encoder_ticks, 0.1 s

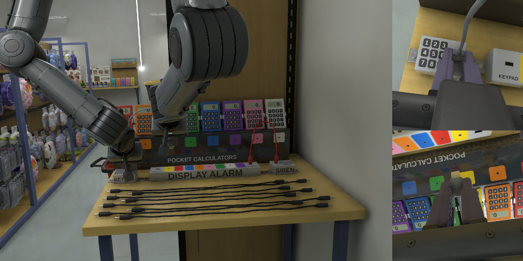R joints -8 29 -67 103 11 -22 9, 248 53 944, 47 64 -61, -80 60 0, 16. L joints -29 -8 -41 72 79 -12 37, 168 169 855, 45 61 -65, 80 -60 0, 17. Torso joints 669. Base. Camera -306 -734 1185, 62 75 -22, 76 -65 -4
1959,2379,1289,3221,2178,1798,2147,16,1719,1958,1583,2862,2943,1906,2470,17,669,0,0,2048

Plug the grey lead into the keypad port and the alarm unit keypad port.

1959,2379,1289,3221,2178,1798,2147,0,1719,1959,1583,2863,2942,1905,2469,31,669,0,0,2048
